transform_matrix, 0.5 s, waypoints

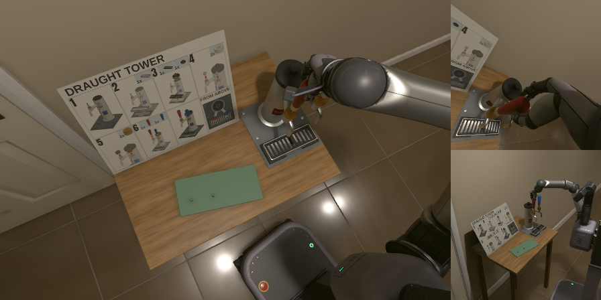R 499 -99 1144, -1 0 -100, 74 -67 0, 32, tips 12 17 104, 20 61 105, 5 62 105, -8 34 50. Base. Camera 371 255 1668, 21 -24 -95, -60 -80 7
matrix: 0.669 0.743 -0.005 0.499 0.743 -0.669 -0.001 -0.099 -0.004 -0.003 -1.000 1.144; gripper: 0.032; thumb: 0.012 0.017 0.104; index: 0.020 0.061 0.105; middle: 0.005 0.062 0.105; ring: -0.008 0.034 0.050
base: 0.000 0.000 0.000

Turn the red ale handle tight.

matrix: -0.345 0.938 0.001 0.499 0.938 0.345 0.002 -0.099 0.001 0.002 -1.000 1.144; gripper: 0.036; thumb: 0.013 0.015 0.104; index: 0.020 0.063 0.105; middle: 0.005 0.064 0.105; ring: -0.008 0.034 0.055
